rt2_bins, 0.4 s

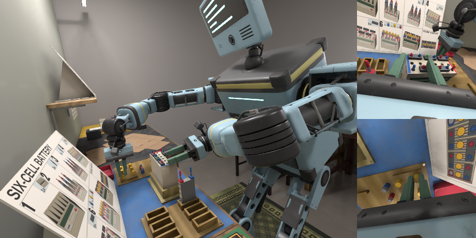R 627 -243 43, 0 0 -100, 100 -1 0, 12. L 473 -53 144, 94 -25 -22, -25 -97 3, 50. Base. Camera 674 485 408, -41 -88 -22, -89 44 -10

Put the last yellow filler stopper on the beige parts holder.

0 128 128 127 128 128 128 203 128 128 128 128 128 128 140 128 128 128
